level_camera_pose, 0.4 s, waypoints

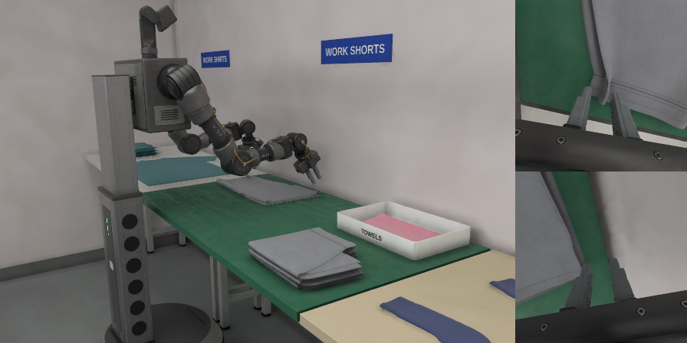R 245 492 2078, 44 86 25, 74 -50 44, 24. L -49 497 2385, 5 100 3, -86 5 -50, 27. Base. Camera 566, -1 21 98, 100 3 0
R561623769544586525574450544024 L488624846505600503414505450027 B500500500

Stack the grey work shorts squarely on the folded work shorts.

R532607776521597512584476549029 L480610822518598510416521451030
